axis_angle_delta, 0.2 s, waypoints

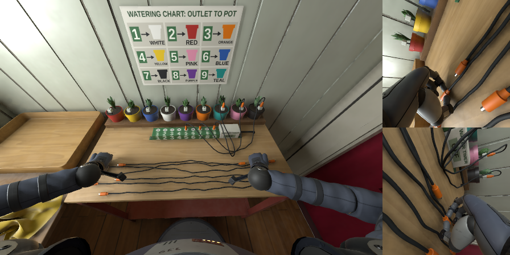R 396 -329 5, 3 -59 -81, 100 0 3, 0, tips 18 39 104, 18 62 106, 7 43 68, -10 40 60, -21 40 54. L 400 417 0, 1 47 -88, -100 -1 -2, 1, tips 18 -35 106, 18 -58 107, 7 -44 63, -10 -42 56, -22 -42 51. Base. Head 0 48. Camera 129 0 592, 67 0 -74, 0 -100 0

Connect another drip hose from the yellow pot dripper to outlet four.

right position: -1.6 1.2 1.8; rotation: 0.67 0.71 0.21 1.3; thumb: 0.1 0.6 -0.3; index: 0.2 -0.8 -0.3; middle: 0.0 0.0 -0.3; ring: 0.0 0.1 -0.3; little: 0.0 0.1 -0.2
left position: -0.1 -0.3 1.2; rotation: -0.87 0.49 0.06 0.5; gripper: 0.0; thumb: 0.1 -0.9 -0.4; index: 0.2 0.9 -0.4; middle: 0.0 0.0 0.0; ring: 0.0 0.0 0.0; little: 0.1 0.1 0.1
base: 0.0 0.0 0.0
